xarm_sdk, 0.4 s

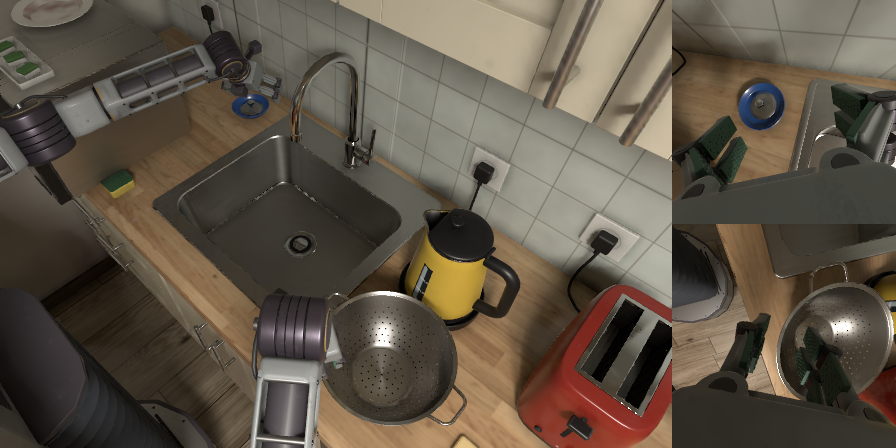R 477 -363 347, 23 12 -97, 84 -52 13, 46. L 904 285 298, 51 28 -81, 48 -88 0, 112. Camera 282 -586 1061, 45 42 -79, 69 -73 1
right.set_servo_cartesian([476.9, -363.2, 346.5, 172.3, -12.8, 60.1])
right.set_gripper_position(350)
left.set_servo_cartesian([903.9, 284.9, 297.6, -179.7, -35.8, 28.4])
left.set_gripper_position(848)

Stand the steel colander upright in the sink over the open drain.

right.set_servo_cartesian([465.4, -370.7, 343.3, 161.8, -0.4, 60.8])
left.set_servo_cartesian([903.4, 284.6, 296.8, -179.7, -35.7, 28.4])
